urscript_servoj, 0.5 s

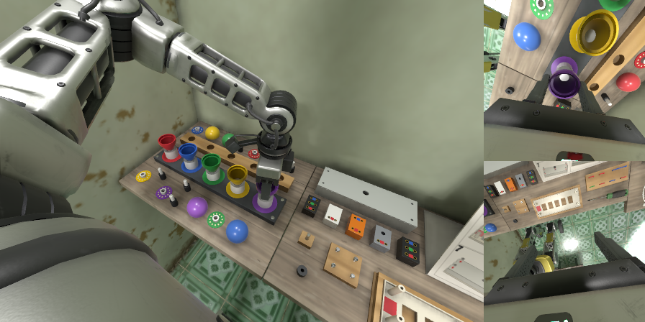R joints 13 124 20 121 -43 98 -143, 264 -306 1211, 0 0 -100, 0 -100 0, 110. L joints 107 38 -123 113 -86 64 -1, 394 154 919, 0 0 -100, 95 32 0, 55. Torso joints 440. Base. Head 33 46. Camera 107 44 1314, 58 38 -72, 55 -84 0
servoj([0.2244, 2.1681, 0.3552, 2.1134, -0.7545, 1.7060, -2.4975]) # right
rq_move(0) # right
servoj([1.8599, 0.6599, -2.1551, 1.9682, -1.5048, 1.1158, -0.0146]) # left
rq_move(127) # left
set_torso([0.440])
set_base([0.000, 0.000, 0.0000])
set_head([0.5778, 0.7984])

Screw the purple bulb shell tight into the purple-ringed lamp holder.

servoj([0.2230, 2.1692, 0.3557, 2.1117, -0.7543, 1.7061, -2.4986]) # right
servoj([1.8282, 0.6705, -2.1260, 1.9713, -1.5313, 1.1351, -1.1953]) # left
rq_move(139) # left
